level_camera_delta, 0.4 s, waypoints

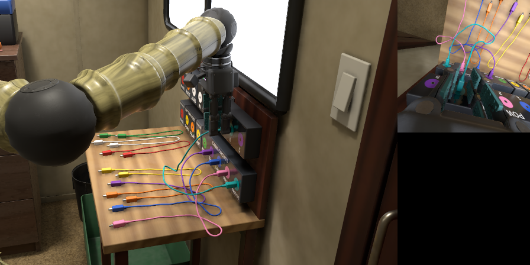R 60 398 948, 6 100 2, -31 0 95, 26. Camera 1366, 2 41 91, 100 -4 0

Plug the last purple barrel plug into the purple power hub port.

R491496495500499500500
